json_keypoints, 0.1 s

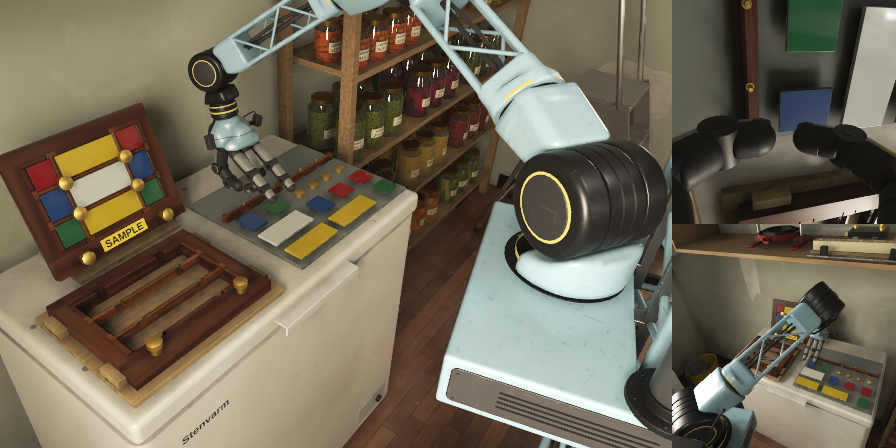R 729 -276 933, -24 8 -97, -93 26 25, 11, tips 0 -18 158, 30 125 157, 0 16 160, -30 125 157. Base. Camera 141 690 1649, 28 -76 -58, -93 -37 4
{"arm": {"points": [757.8, -285.6, 1048.8, 743.8, -280.2, 928.7, 714.7, -272.0, 936.5], "thumb": [0.0, -18.0, 158.1], "index": [30.3, 124.8, 156.9], "middle": [0.0, 16.4, 160.1], "ring": [-30.3, 124.6, 157.0]}, "base": [0.0, 0.0, 0.000]}

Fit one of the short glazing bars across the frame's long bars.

{"arm": {"points": [760.1, -324.5, 1031.8, 746.7, -320.4, 911.6, 717.6, -312.5, 919.2], "thumb": [0.0, -18.1, 157.3], "index": [30.3, 124.0, 156.9], "middle": [0.0, 16.6, 160.1], "ring": [-30.3, 124.2, 157.5]}}
